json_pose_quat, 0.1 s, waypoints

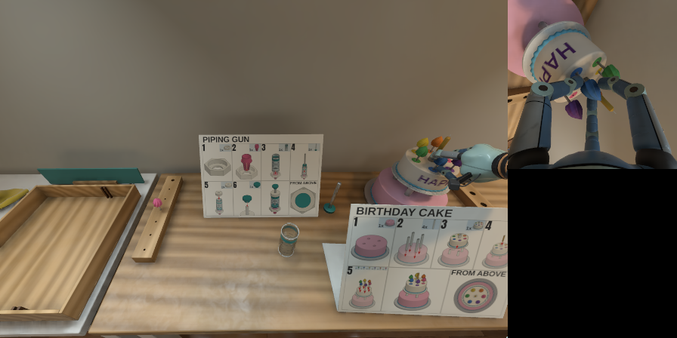R 469 -393 1057, 81 -6 -58, 58 2 81, 28, tips 0 -25 146, 16 9 146, -20 11 146. Base. Head -6 42. Camera 60 202 1446, 74 -7 -67, -10 -100 0
{"arm": {"position": [0.469, -0.393, 1.057], "rotation": [0.347, 0.632, 0.626, 0.299], "gripper": 0.028, "thumb": [0.000, -0.025, 0.146], "index": [0.016, 0.009, 0.146], "middle": [-0.020, 0.011, 0.146]}, "base": [0.000, 0.000, 0.000], "head": [-0.097, 0.740]}

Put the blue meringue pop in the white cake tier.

{"arm": {"rotation": [0.344, 0.633, 0.627, 0.296], "gripper": 0.032, "thumb": [0.000, -0.026, 0.146], "index": [0.020, 0.011, 0.146], "middle": [-0.022, 0.012, 0.146]}, "base": [-0.001, 0.000, 0.000], "head": [-0.090, 0.743]}
